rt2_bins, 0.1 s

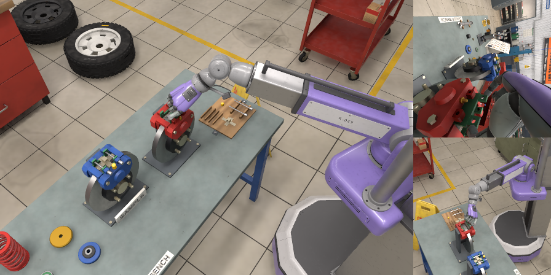R 534 567 292, 54 22 -81, -39 92 -1, 34, tips 16 9 116, 15 83 112, 7 33 70, -8 29 65, -17 31 57. Base. Camera -232 889 1214, 52 -31 -79, -51 -86 0

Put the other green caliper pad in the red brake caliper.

0 128 127 126 128 128 128 204 128 128 128 128 128 128 128 128 128 128 128 128 128 128 128 128 128 128
